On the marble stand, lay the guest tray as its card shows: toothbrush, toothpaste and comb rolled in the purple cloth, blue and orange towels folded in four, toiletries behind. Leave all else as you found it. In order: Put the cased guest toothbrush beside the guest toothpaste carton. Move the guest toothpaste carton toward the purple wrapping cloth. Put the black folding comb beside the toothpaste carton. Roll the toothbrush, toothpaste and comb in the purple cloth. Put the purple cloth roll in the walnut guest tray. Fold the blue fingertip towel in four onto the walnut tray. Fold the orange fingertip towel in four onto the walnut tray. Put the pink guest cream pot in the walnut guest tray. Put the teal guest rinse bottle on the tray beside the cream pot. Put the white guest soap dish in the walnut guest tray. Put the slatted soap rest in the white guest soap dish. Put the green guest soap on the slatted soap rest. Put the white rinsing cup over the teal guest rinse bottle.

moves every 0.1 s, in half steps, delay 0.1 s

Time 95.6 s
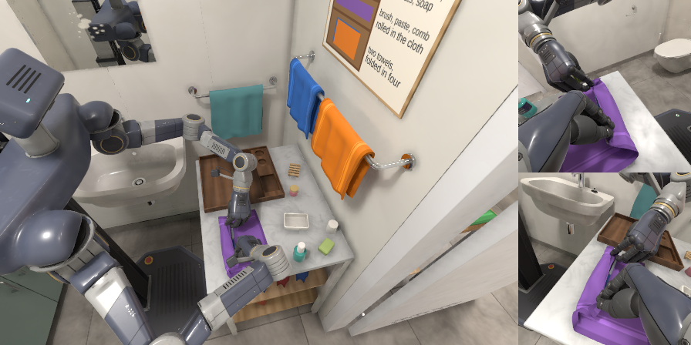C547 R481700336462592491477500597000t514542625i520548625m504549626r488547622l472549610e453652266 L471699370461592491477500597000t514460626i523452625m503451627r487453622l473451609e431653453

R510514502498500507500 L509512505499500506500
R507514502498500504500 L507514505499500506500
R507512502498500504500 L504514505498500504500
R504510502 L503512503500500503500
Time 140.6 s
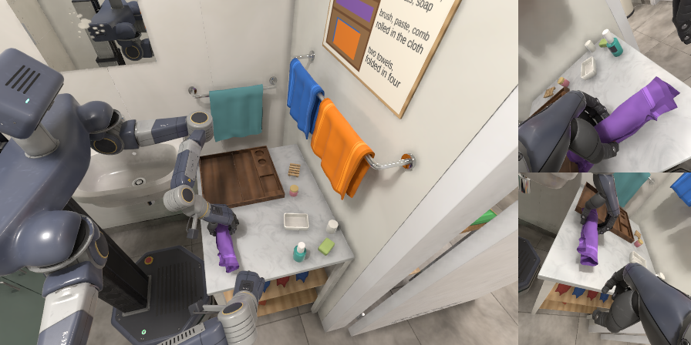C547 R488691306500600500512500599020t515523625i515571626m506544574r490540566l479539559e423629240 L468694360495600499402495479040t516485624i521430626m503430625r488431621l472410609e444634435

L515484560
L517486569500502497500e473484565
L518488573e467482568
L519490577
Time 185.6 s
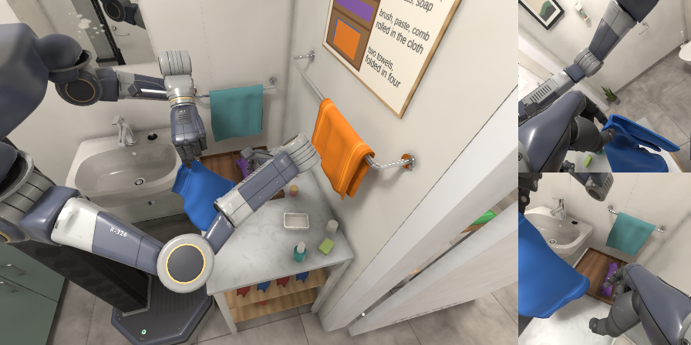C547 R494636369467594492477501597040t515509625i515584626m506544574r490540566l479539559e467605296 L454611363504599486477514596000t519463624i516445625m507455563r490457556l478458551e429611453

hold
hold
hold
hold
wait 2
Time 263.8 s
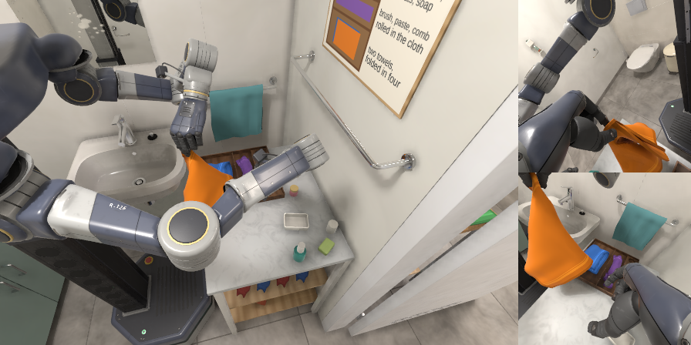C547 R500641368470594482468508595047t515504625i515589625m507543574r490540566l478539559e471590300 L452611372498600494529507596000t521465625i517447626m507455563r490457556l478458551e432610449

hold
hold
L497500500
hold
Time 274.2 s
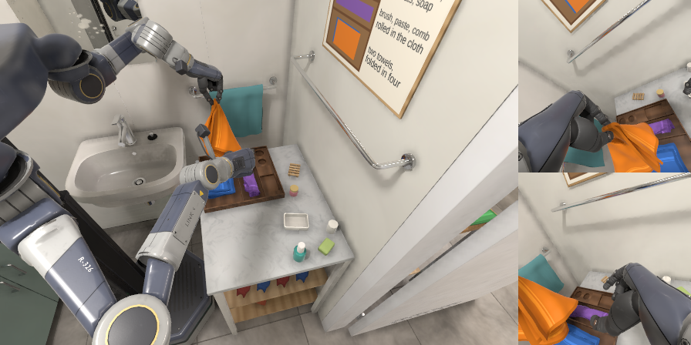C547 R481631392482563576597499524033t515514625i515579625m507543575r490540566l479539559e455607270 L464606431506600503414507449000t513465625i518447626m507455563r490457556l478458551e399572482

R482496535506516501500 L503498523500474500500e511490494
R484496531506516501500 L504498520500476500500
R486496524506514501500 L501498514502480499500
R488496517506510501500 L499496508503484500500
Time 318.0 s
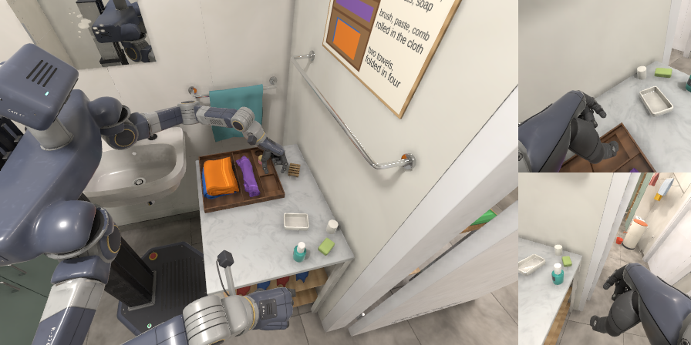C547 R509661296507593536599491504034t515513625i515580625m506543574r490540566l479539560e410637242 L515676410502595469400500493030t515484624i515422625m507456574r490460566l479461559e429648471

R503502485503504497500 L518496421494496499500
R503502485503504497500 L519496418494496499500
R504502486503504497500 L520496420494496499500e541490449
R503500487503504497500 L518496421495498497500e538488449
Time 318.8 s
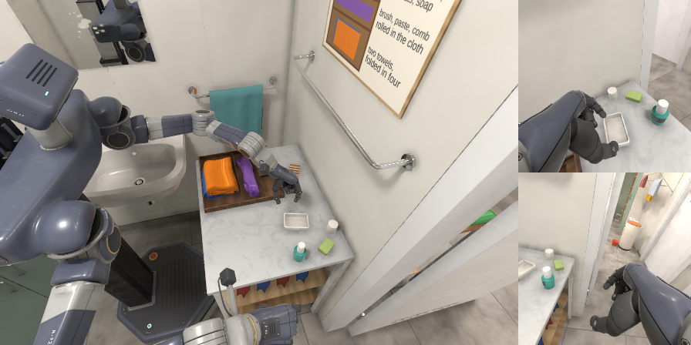C547 R511663290512591541599487499034t515513625i515580625m506543574r490540566l479539560e408642242 L525675374504592462401499488030t515484624i515422625m507456574r490460566l479461559e446645447

R502500493502502499500 L519498418496498498500e527486429
R502500496502502499500 L518498421496498498500e522486431
R502500499 L516498428496498498500
L513498440496498498500
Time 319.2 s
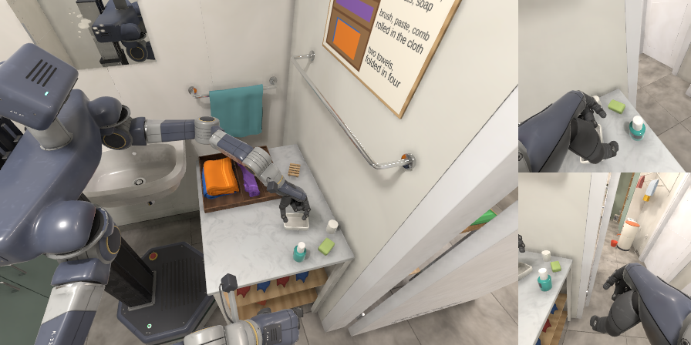C547 R512663288513590542599487497034t515513625i515580625m506543574r490540566l479539560e408643243 L529675356505591459401500487030t515484624i515422625m507456574r490460566l479461559e451642432

R498500501 L509498457
L504498473
hold
hold
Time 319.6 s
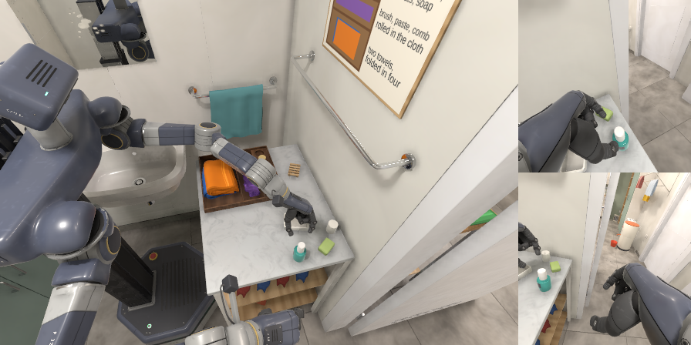C547 R513664288513590542599487497034t515513625i515580625m506543574r490540566l479539560e408643243 L532675347506591458401500486030t515484624i515422625m507456574r490460566l479461559e452641425

hold
hold
hold
L497506500t500497500i500503500
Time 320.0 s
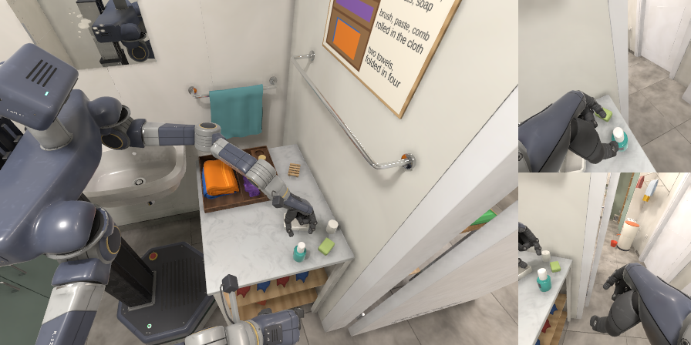C547 R513664288513590542599487497034t515513625i515580625m506543574r490540566l479539560e408643243 L532675347506591458401500486030t515484624i515422625m507456574r490460566l479461559e452641425

L497514497t500496500
L499522493t500497500
L501528492t500497500i500502500
L501534489t500493499i500507499m500500498r500499498l500499498
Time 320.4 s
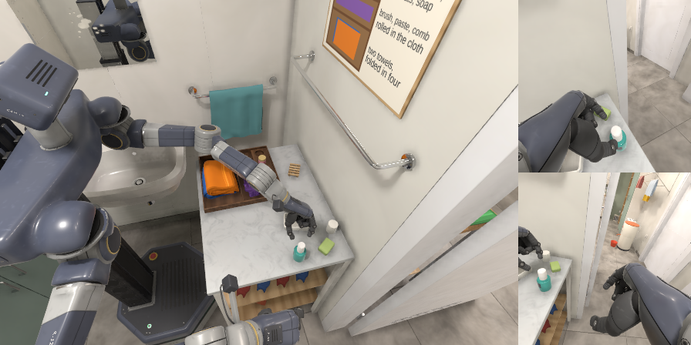C547 R513664288513590542599487497034t515513625i515580625m506543574r490540566l479539560e408643243 L532680345506591458401500486025t516481624i515425625m507456574r490460566l479461559e451644423

L501538489t500499500i500501500m499500500r500499500l500499500
L502536490t500502500l500500501
L501530492i500497501m500500501r500500501e499506486
L499524493
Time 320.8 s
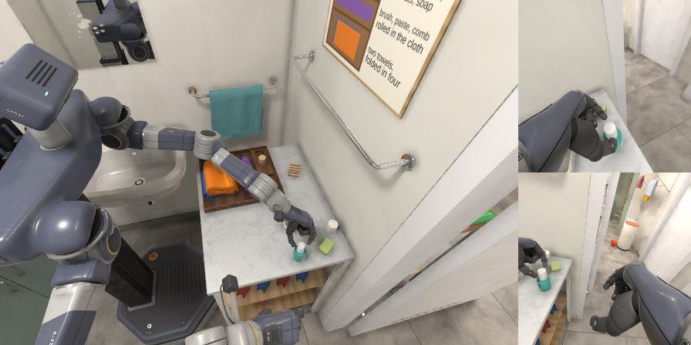C547 R513664288513590542599487497034t515513625i515580625m506543574r490540566l479539560e408643243 L533688343506591458401500486024t515480624i515427625m506456574r490459566l479461560e451647420

L499516496
L499508498
hold
L497498503
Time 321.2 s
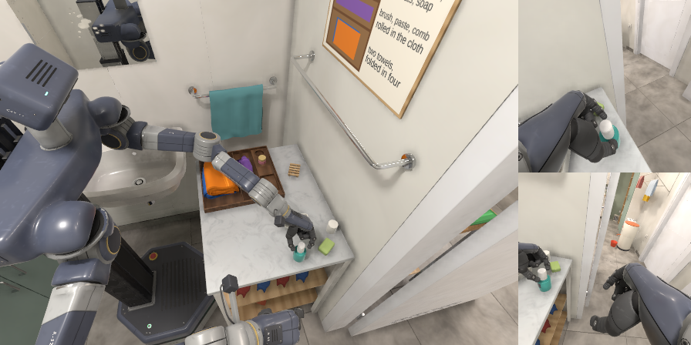C547 R513664288513590542599487497034t515513625i515580625m506543574r490540566l479539560e408643243 L533690342506591458401500486025t515481624i515426625m506456574r490459566l479461560e451647419

hold
Lt500496500i500504500
Lt500488500i500512500
Li500512500
Lt500490500i500506500
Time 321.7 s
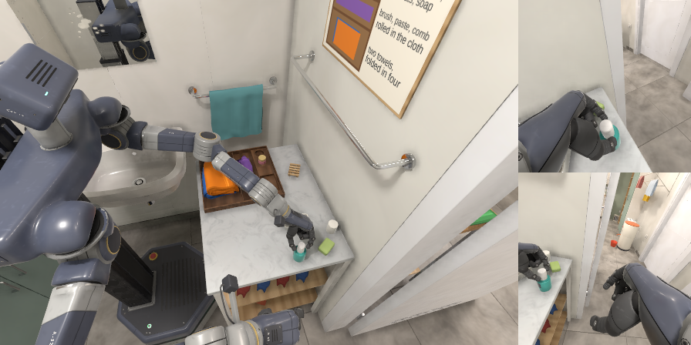C547 R513664288513590542599487497034t515513625i515580625m506543574r490540566l479539560e408643243 L533690342506591458401500486011t515472624i515435626m506456574r490459566l479461560e451647419

Lt500501500
Lt500498499i501507498r500500499l500500499
Lt501493497i502513496m500500497r500500497l500500497
Lt501487496i502515495l501500497
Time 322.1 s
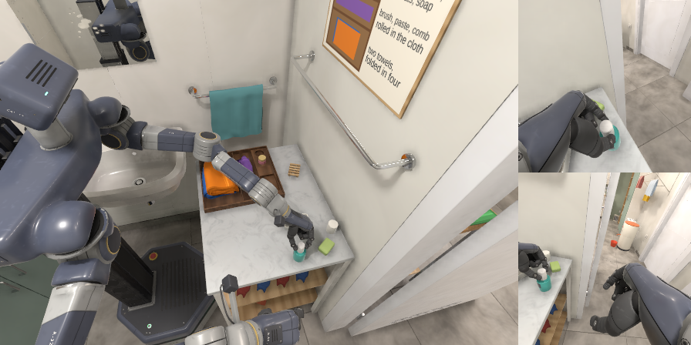C547 R513664288513590542599487497034t515513625i515580625m506543574r490540566l479539560e408643243 L533690342506591458401500486010t515472624i516438625m506456574r490459565l479461559e451647419

Lt501486496m500500497r500500497
Lm500500497r500500497l501499497
Lm500500497
Lm500500497r500500497
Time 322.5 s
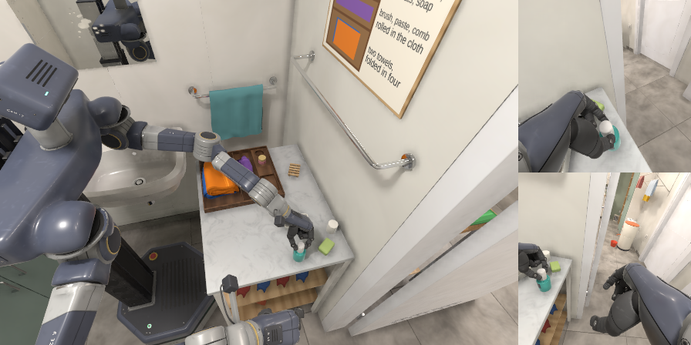C547 R513664288513590542599487497034t515513625i515580625m506543574r490540566l479539560e408643243 L533690342506591458401500486010t515471624i515438625m507456569r490460561l479460555e451647419

Lm500500497r500500497l500500498
hold
Lm500500497r500499497l500500498
hold
L497496503m500500497r499499498l500499498
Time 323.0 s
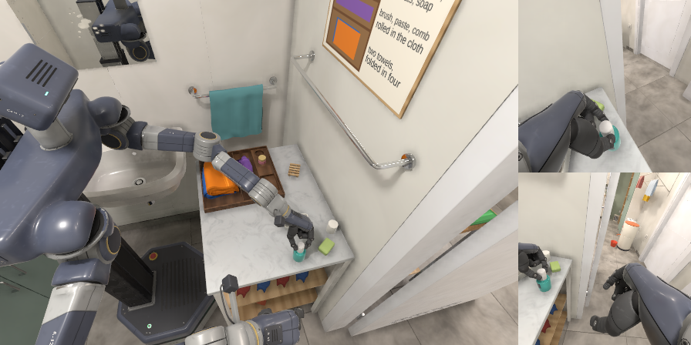C547 R513664288513590542599487497034t515513625i515580625m506543574r490540566l479539560e408643243 L533690342506591458401500486010t515471624i515438625m507456566r491459558l479460553e451647419

hold
hold
Lm500499499r500498499l500499499
hold
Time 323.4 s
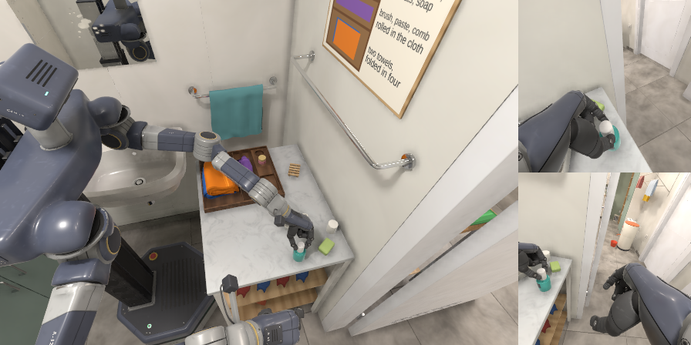C547 R513664288513590542599487497034t515513625i515580625m506543574r490540566l479539560e408643243 L533690342506591458401500486010t515471624i515438625m507455563r490458556l478459551e451647420

L498490501
L497476503
L495460504
L497446505
L496444508
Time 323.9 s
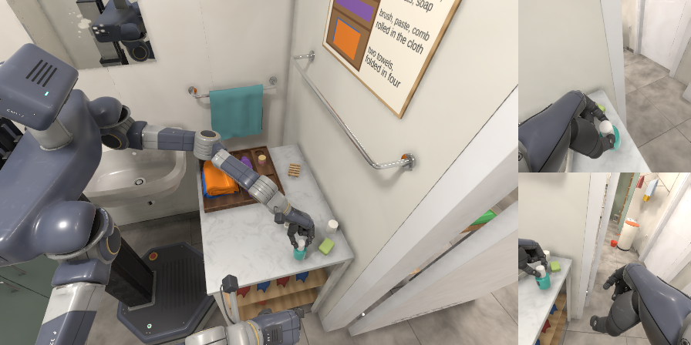C547 R513664288513590542599487497034t515513625i515580625m506543574r490540566l479539560e408643243 L533684343506591458401500486010t515471624i515438625m507455563r490457556l478458550e451644420

L496454514
L492468522500498500500
L488474533500496500500e500490531
Re500494500 L486478543500496500500e498490542
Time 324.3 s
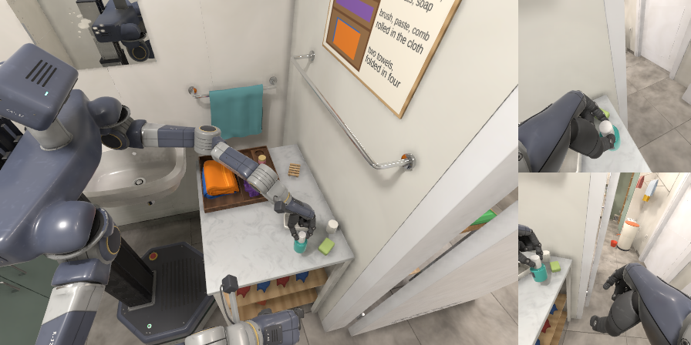C547 R513664288513590542599487497034t515513625i515580625m506543574r490540566l479539560e408643243 L532676346506591458401500485010t515471624i515438625m507455563r490457556l478458550e452641425

L483482552500494500500
L481482562500494500500
L477484570500492500500
L476486576500492500500
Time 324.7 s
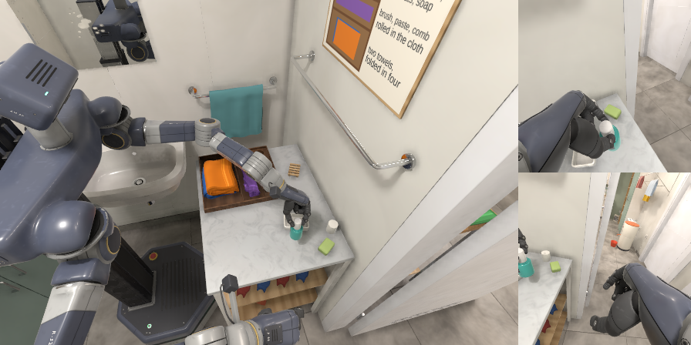C547 R513664288513590542599487497034t515513625i515580625m506543574r490540566l479539560e408642242 L529672358509591459402500480010t515471624i515438625m507455563r490457556l478458550e449642437

L474488580500492500500e479504566
L474490583498490501500e474502567
L474490585498490501500e472506561
L474492585500490500500e468508559
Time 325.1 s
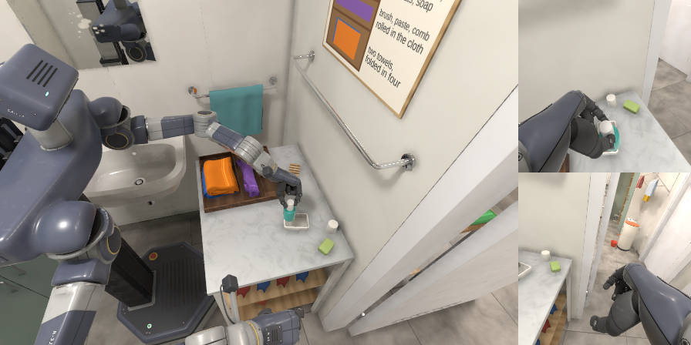C547 R513664288513590542599487497034t515513625i515580625m506543574r490540566l479539560e408642242 L524670375512590459404500473010t515471624i515438625m507455563r490457556l478458550e444643452

L475494584501490502500e467506555
L476494581501490502500e465508552
L476496576500490500500e465508546
L478498572500490500500e462508546
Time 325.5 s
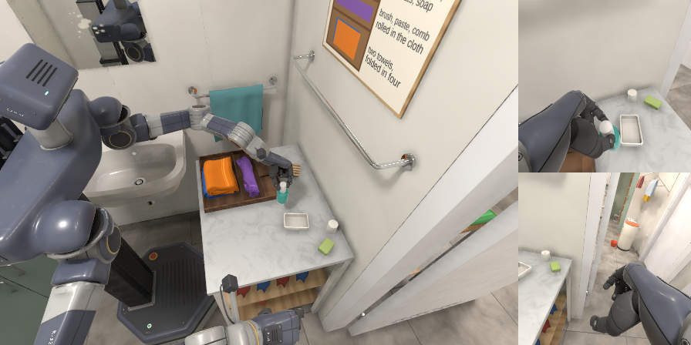C547 R513664288513590542599487497034t515513625i515580625m506543574r490540566l479539560e408642242 L519668393515591460406500466010t515471624i515438625m507455563r490457556l478458550e436645464

L478498572500492500500e463508540
L478498574501492502500e462508539
L479498576500490500500e459506538
L478500577500490500500t502486496
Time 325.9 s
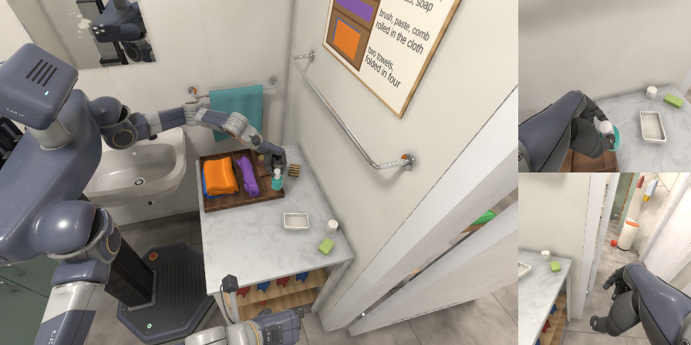C547 R513664288513590542599487497034t515513625i515580625m506543574r490540566l479539560e408642242 L515668409518591462409500459010t515471624i515438625m507455563r490457556l478458550e427647473

L478500577500490500500
L476500579500490500500
L477500580500490500500e454506529
L477500580500490500500e453504528
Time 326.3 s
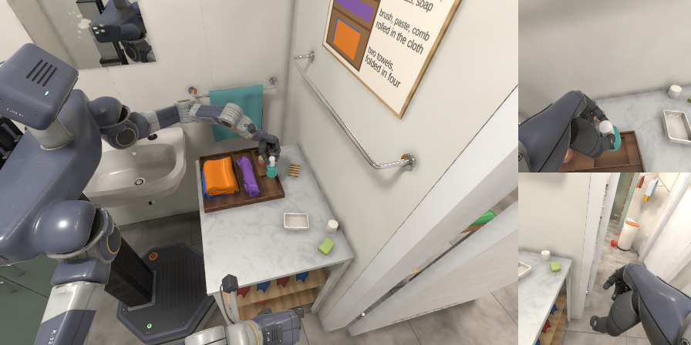C547 R513664288513590542599487497034t515513625i515580625m506543574r490540566l479539560e408642243 L510669426521591463412500452010t516471624i515438625m507455563r490457556l478458550e416650480

L478500577500488500500e455506524
L479500576500488500500e459504520
L479502573501490502500e458506518
L480502570501490502500e461506516
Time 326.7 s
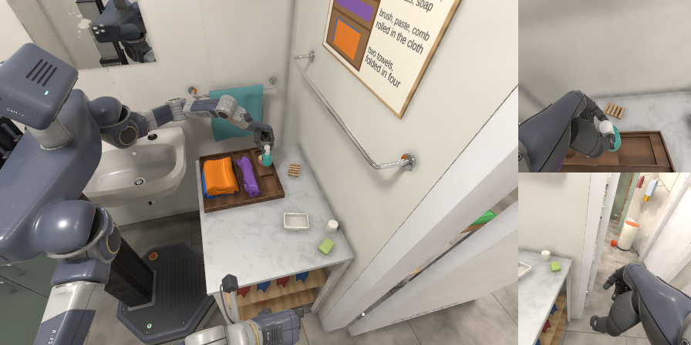C547 R513664288513590542599487497034t515513625i515580625m506543574r490540566l479539560e408642242 L506669443524591465417500445010t516471624i515438625m507455563r490457556l478458550e406651485

L480502568500490500500e463508512
L482502563500490500500e465506510
L482502561500490500500e469502510
L484504554500492500500
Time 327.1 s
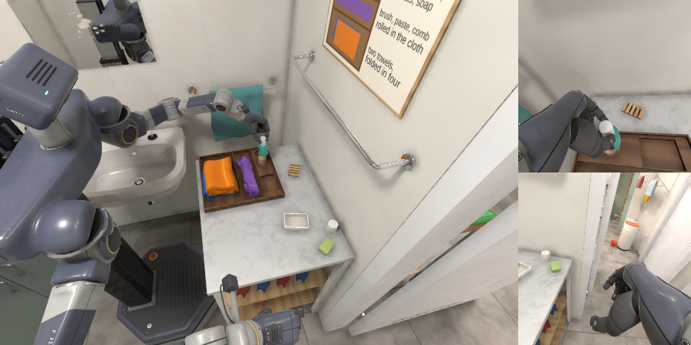C547 R513664288513590542599487497034t515513625i515580625m506543574r490540566l479539560e408642243 L503670458526591467421500439010t516471624i515438625m507455563r490457556l478458550e398652487

L485504548500492500500
L487508541500492500500
L490516536500494500500
L493530529500494500500
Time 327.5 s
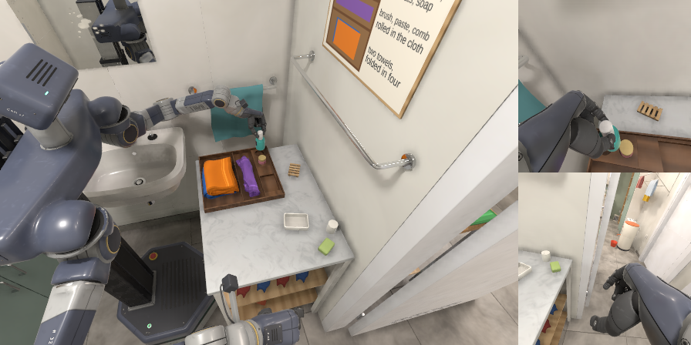C547 R513664288513590542599487497034t515513625i515580625m506543574r490540566l479539560e408642242 L500672468528591468425500434010t516471624i515438625m507455563r490457556l478458550e394654488

L492548522e481524495
L493552516500496500500e482524494
L494542512e487522493
L495526507e493514495
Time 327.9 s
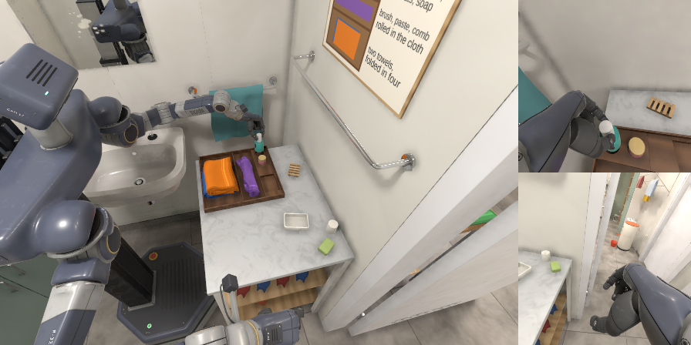C547 R513664288513590542599487497034t515513625i515580625m506543574r490540566l479539560e408642242 L499682472529591469427500432010t516471624i515438625m507455563r490457556l478458550e390659486

L497510503
hold
Li502512497
hold
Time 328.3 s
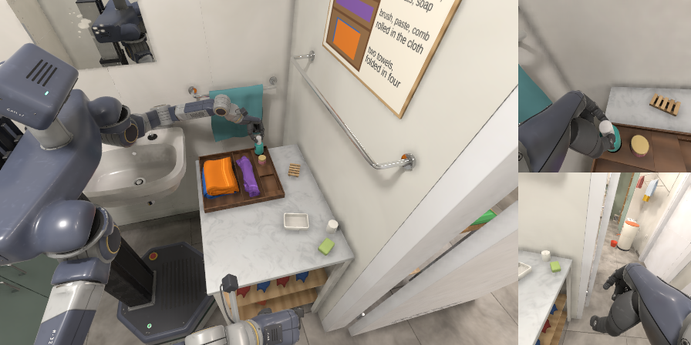C547 R513664288513590542599487497034t515513625i515580625m506543574r490540566l479539560e408642242 L499684473529591469427500432010t516471624i515438625m507455563r490457556l478458550e390660486

hold
hold
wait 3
L499500498
hold
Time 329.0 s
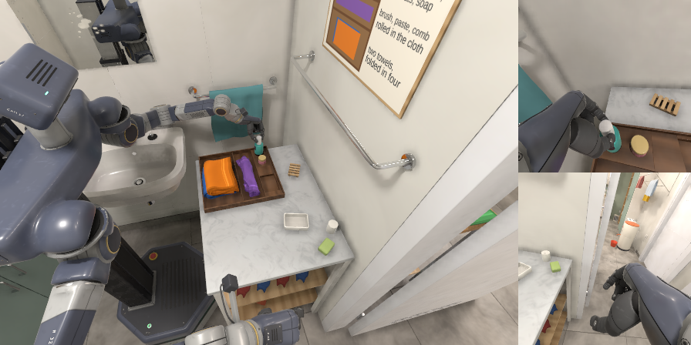C547 R513664288513590542599487497034t515513625i515580625m506543574r490540566l479539560e408642242 L499684473529591469427500432010t516470624i515437626m507455563r490457556l478458550e390660486

hold
hold
L498500501
L500502503
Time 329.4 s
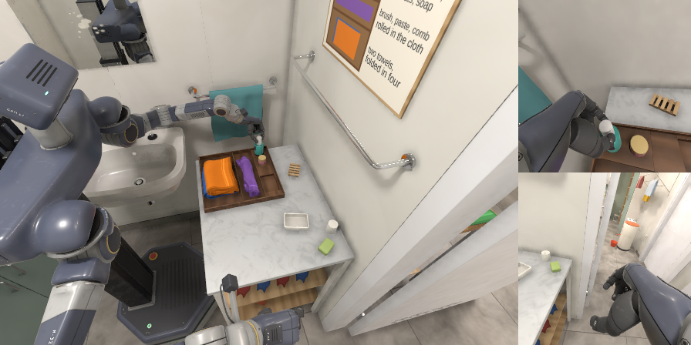C547 R513664288513590542599487497034t515513625i515580625m506543574r490540566l479539560e408642242 L499684473529591469427500432010t516470624i515437626m507455563r490457556l478458550e390660486

L498504504
L498502504
hold
hold
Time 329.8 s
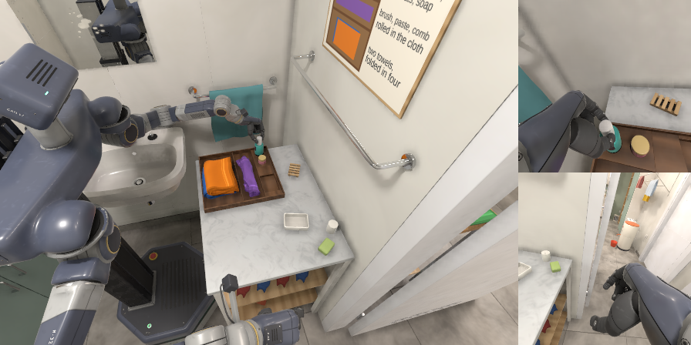C547 R513664288513590542599487497034t515513625i515580625m506543574r490540566l479539560e408642242 L499685473529591469427500432010t516470624i515437626m507455563r490457556l478458550e390661486

hold
L499500498
L497502500
L497504500
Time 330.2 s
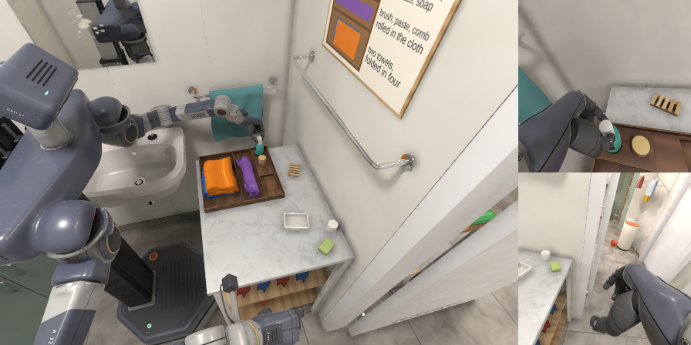C547 R513664288513590542599487497034t515513625i515580625m506543574r490540566l479539560e408642242 L499685473529591469427500432010t516470624i515437626m507455563r490457556l478458550e390661486

L498504501
L498504501
L497504500
L497504500
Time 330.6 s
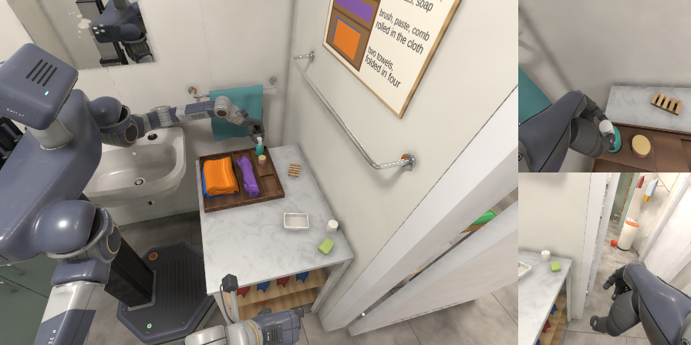C547 R513664288513590542599487497034t515513625i515580625m506543574r490540566l479539560e408642242 L499687474529591469427500432010t516470624i515437626m507455563r490457556l478458550e389662485

L499504498
hold
L497502500
L498500501
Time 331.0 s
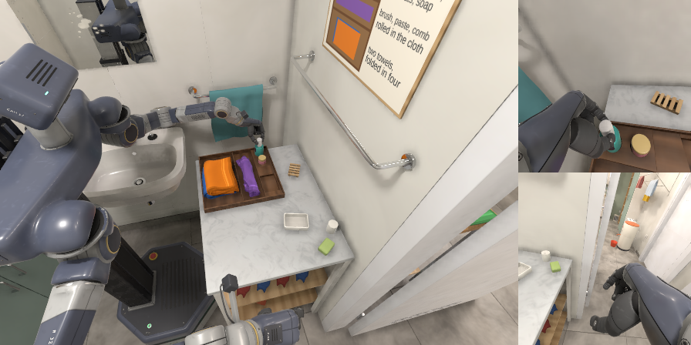C547 R513664288513590542599487497034t515513625i515580625m506543574r490540566l479539560e408642242 L499688473529591469427500432010t516470624i515437626m507455563r490457556l478458550e389662485

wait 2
L497498500
hold
L497500500
L497502500
